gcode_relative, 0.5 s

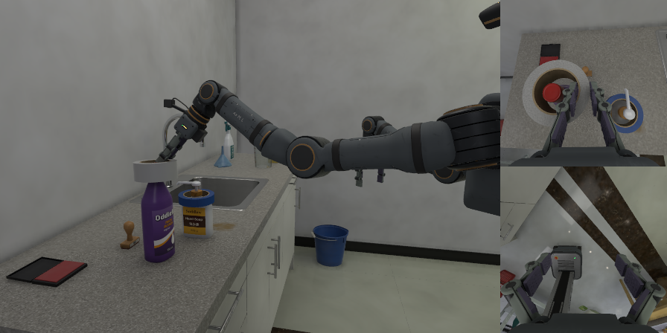R 641 -216 104, 0 0 -100, 0 -100 0, 106. L 711 558 270, 41 50 -76, 72 -69 -6, 21. Camera -251 858 448, 84 -51 -20, -52 -86 0

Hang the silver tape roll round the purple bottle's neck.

T1 G91 G1 X0.0 Y0.0 Z0.0 A0.0 B0.0 C0.0 S106.0
T2 G91 G1 X1.7 Y3.1 Z-29.2 A-0.5 B3.6 C0.0 S0.0
